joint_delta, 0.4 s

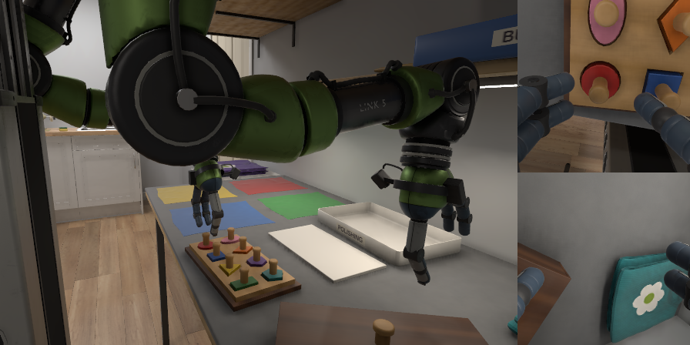R joints -1 -6 105 -5 -110 -11, 470 -220 941, 48 4 -88, 86 18 48, 93, tips 0 -55 146, 12 54 147, -12 54 147. L joints 11 -36 115 38 -85 79, 230 184 878, 1 3 -100, 9 -100 -3, 45, tips 0 32 145, 12 -30 147, -12 -30 146. Torso joints 787. Base. Camera 26 -508 1147, 43 88 -20, 90 -43 1

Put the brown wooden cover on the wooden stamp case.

R487468516424531344467t500519500i500481500m500481500 L499562493505474558505t500502500i500497500m500497500
